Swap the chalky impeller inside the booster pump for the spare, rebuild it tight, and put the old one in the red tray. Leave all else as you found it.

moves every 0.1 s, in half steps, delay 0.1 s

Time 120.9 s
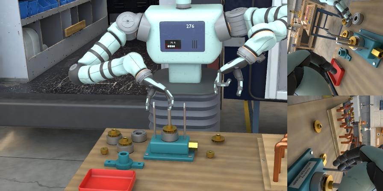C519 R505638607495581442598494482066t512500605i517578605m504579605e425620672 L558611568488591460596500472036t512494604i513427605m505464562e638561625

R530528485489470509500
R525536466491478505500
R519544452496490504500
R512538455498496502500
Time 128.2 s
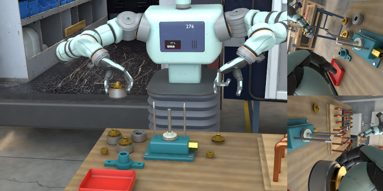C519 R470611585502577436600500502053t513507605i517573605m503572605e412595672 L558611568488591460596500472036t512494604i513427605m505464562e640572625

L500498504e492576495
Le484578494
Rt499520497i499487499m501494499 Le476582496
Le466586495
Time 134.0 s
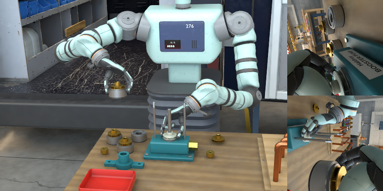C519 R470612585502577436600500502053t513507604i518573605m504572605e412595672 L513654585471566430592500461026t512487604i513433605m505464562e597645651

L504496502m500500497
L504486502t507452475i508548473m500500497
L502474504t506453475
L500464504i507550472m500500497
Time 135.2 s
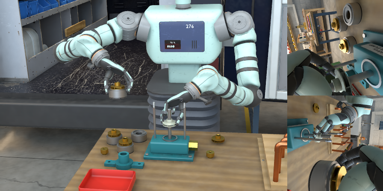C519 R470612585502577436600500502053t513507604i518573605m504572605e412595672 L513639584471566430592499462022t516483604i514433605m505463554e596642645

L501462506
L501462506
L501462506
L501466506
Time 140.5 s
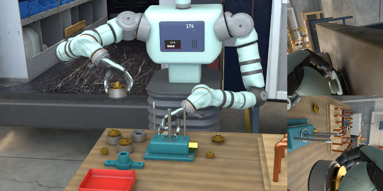C519 R470612585502577436600500502053t514507605i517573605m504572605e412595671 L512668614471566430592500461026t512484604i513429604m505462552e608651668

Lt501503499i501496500
Lt500513500i500491501m500501504
Lt500511500i500493501m500502506
L502474502t500507501i500498501m500500506
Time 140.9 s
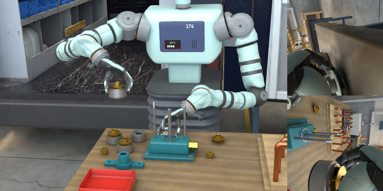C519 R470612585502577436600500502053t514507605i517573605m504572605e412595671 L512668614471566430592500461032t513488604i513425605m505462553e608651668

L504446502i500503500m500500505
L520432500i500505500m500500504
L540430498i500505500m500501503
L565450496e551484493
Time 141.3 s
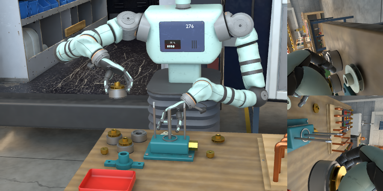C519 R470612585502577436600500502053t514507605i517573605m504572605e412595671 L514659614471566430592500461039t513495605i513424605m505463560e609650665

L587478496m500500501e575480509
L595494497e591472517
L597502495e592464521
Rt499519497 L595506495e590458525
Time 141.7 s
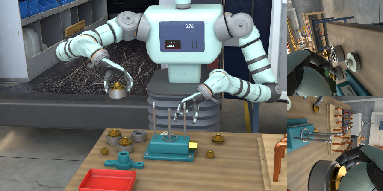C519 R470612585502577436600500502053t514507605i517573605m504572605e412595671 L531653613471566430592500461037t513495605i513427605m505463562e624645666

L593510495e588452529
L591514495500500500500e579446532
L585518496e569446531
L565524496e548460525
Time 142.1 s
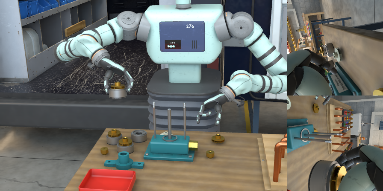C519 R470612585502577436600500502053t513507604i518573605m504572605e412595671 L551655612471566431592500461037t513495605i513427605m505463562e644634673

L540526498e525478516
L520518500e509492509
hold
hold
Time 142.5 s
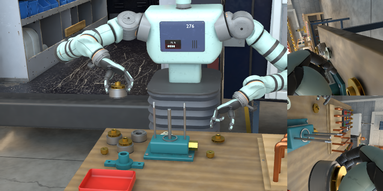C519 R470612585502577436600500502053t513507604i518573605m504572605e412595671 L562660611471566431592500461037t513495605i513427605m505463562e651628677

hold
hold
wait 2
L498498504
hold
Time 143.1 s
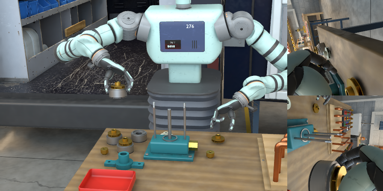C519 R470612585502577436600500502053t513507604i518573605m504572605e412595671 L562660611471566431592500461037t513495605i513427605m505463562e651628677

hold
hold
L497508492
L494518483
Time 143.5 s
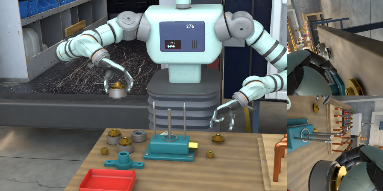C519 R470612585502577436600500502053t513507604i518573605m504572605e412595671 L561661611471566431592500461037t513495605i513427605m505463562e651628677

L490520479
L490520477
L492520479
L494516483
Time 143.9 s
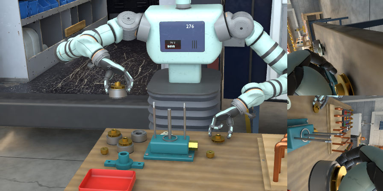C519 R470612585502577436600500502053t513507604i518573605m504572605e412595671 L559666606471566431592500461037t513495605i513427605m505463562e648631674

L495506491
hold
hold
hold
L502498502
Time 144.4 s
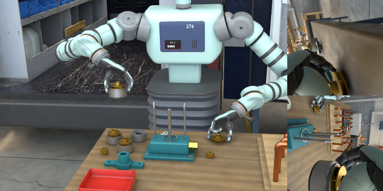C519 R470612585502577436600500502053t513507604i518573605m504572605e412595671 L558668604471566431592500461037t513495605i513427605m505463562e646632672

Li500502500
Lt500494500i500508500
Lt500490500i500512500
Lt500490500i500512500
Lt500499500i500501500
Lt500496499i500506499m500500499
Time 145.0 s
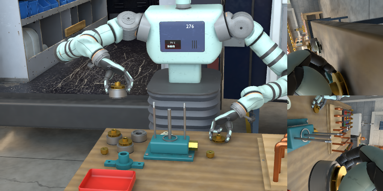C519 R470612585502577436600500502053t513507604i518573605m504572605e412595671 L558668604471566431592500461028t513490605i513435606m505463562e646632672

Lt500488498i501513497m500500497
Lt501482497i502519496
Li502517496m500500497
Lt501479496i502520495m500500497
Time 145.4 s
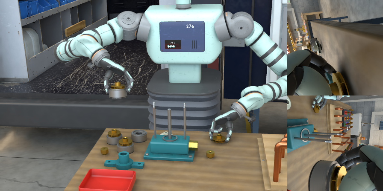C519 R470612585502577436600500502053t513507604i518573605m504572605e412595671 L558668604471566431592500461027t513490604i513437605m505463560e646632672

hold
L500494502m500500497
L500478502
L500456502
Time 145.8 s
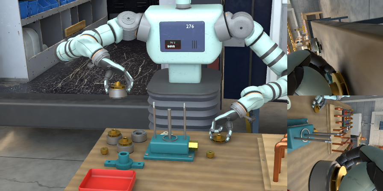C519 R470612585502577436600500502053t513507604i518573605m504572605e412595671 L558668604471566431592500461026t513489604i512437605m505463557e646632672

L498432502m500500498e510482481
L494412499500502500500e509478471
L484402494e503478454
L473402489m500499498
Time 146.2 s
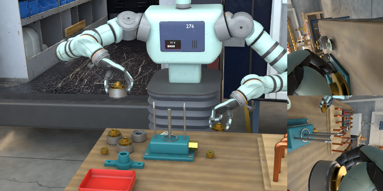C519 R470612585502577436600500502053t513507604i518573605m504572605e412595671 L557654604471566431592500461026t513489604i512437605m505463554e648628668

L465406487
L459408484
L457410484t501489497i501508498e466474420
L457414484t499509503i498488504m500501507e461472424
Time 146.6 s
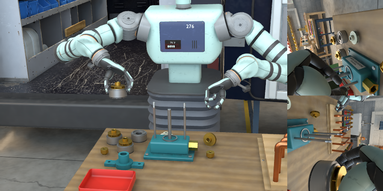C519 R470612585501577436600500502053t513507604i518573605m504572605e412595671 L550633600471566431592500461000t514471601i515455601m505462552e645622652

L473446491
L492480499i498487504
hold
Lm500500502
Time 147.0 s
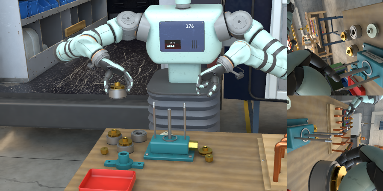C519 R470612585502577436600500502053t513507604i518573605m504572605e412595672 L544622598471566431592500461012t513478604i513444605m505463559e640618641

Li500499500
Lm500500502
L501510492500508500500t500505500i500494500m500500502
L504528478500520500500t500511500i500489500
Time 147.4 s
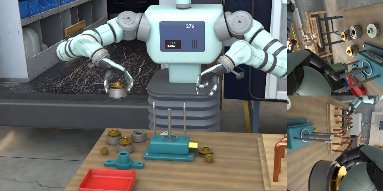C519 R470612585502577436600500502053t513507604i518573605m504572605e412595672 L544622598470566431592500461015t513480604i513442605m505463561e640618641

L509540469500530500500t500514500i500487500
L511548465500534500500i500490500
L510550463500534500500
L508548463498534500500
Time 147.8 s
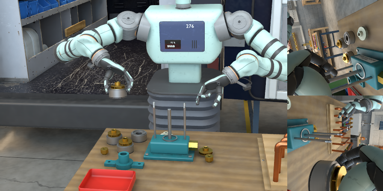C519 R470612585502577436600500502053t513507604i518573605m504572605e412595672 L545631591457566439582500442033t513492604i513429605m505464562e640618642

L507550467498534500500
L507554471500534500500
L506556477498530500500
L506556484498526500500
